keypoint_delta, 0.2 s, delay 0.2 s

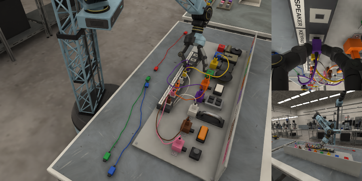R 298 690 934, -19 86 -47, 90 -4 -44, 13, tips 0 -20 175, 30 94 176, 0 17 177, -30 95 176. Base. Camera 773, 0 69 72, 100 0 0

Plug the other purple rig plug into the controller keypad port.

R500505500512500494489501505t500535481i500500500m500447462r500499500 B500500500
